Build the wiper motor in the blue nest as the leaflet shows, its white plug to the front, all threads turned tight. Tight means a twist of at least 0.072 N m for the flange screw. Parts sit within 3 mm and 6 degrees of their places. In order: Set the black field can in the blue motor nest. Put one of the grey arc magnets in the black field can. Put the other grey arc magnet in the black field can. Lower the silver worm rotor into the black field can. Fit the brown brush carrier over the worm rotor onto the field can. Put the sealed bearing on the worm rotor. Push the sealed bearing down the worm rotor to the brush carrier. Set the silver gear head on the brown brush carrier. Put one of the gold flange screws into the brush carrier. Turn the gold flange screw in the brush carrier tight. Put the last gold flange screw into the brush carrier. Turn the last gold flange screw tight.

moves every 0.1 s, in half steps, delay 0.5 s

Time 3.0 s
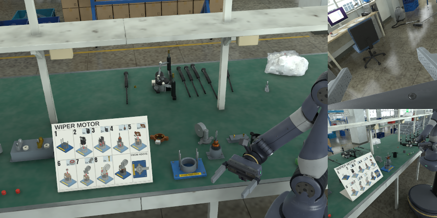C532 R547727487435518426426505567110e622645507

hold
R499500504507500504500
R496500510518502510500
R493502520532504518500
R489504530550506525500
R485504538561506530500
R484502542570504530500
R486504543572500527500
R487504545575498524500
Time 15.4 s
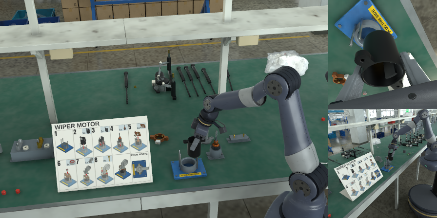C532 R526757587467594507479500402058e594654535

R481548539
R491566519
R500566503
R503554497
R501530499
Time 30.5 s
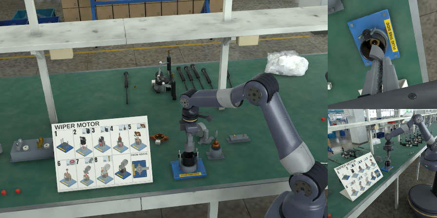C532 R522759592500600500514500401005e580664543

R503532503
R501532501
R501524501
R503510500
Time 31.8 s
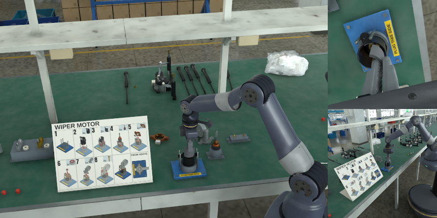C532 R522767592500600499514499401005e578666546

R503510497
R503510497
R501508499
R501510501
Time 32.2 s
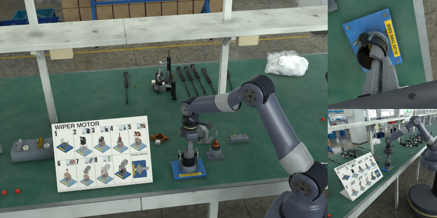C532 R522769592500600500513500401005e577667546

R501510501
R501510499
R501508499
R503508500
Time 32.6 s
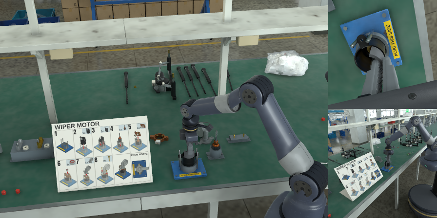C532 R522772591500600499513500401005e577667546

R503510500
R503510500
R501510499
R501508499
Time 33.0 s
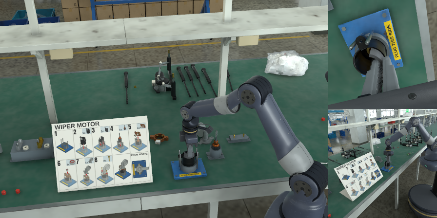C532 R522774591500600499513500401005e576668547

R501506499
hold
hold
hold
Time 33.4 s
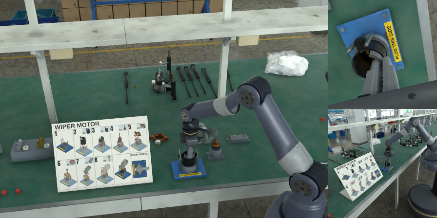C532 R522777592500600499513500401005e575669547

R501498501500500500510
R501498501500500500508
hold
hold
R501492499
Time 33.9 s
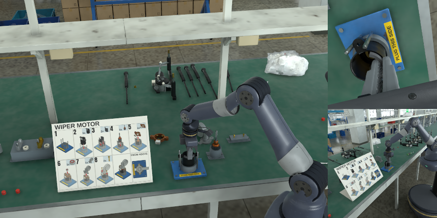C532 R522778591500600499513500401005e575670548

R501482499
R503478500
R503488500
hold
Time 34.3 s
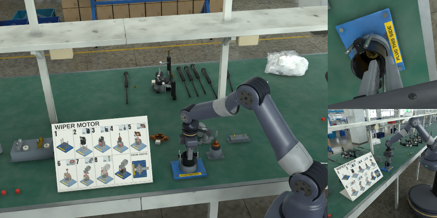C532 R522778592500600499513499401013e574670548

hold
R501494499
R501482499e500482500
R501464499e499466501
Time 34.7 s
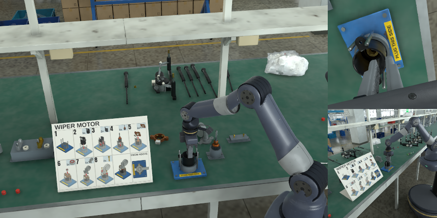C532 R522775592500600500513500401013e575669547

R503452500e500456500
R503448500e504456498
R501452501e503458500
R500458500e500460500
R501466499e497462503
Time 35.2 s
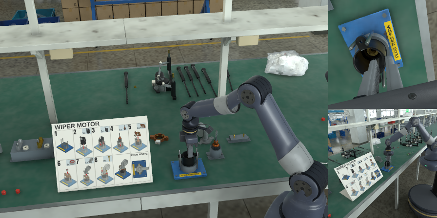C532 R522773592500600499513499401013e576667547

R501480499e496472504
hold
hold
hold
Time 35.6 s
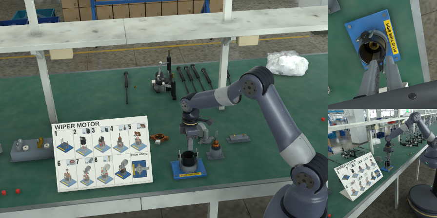C532 R522763592500600499513499401013e576658547

R503496500
R503496500500500500511
R493490496502500504500
R481482491506500508500
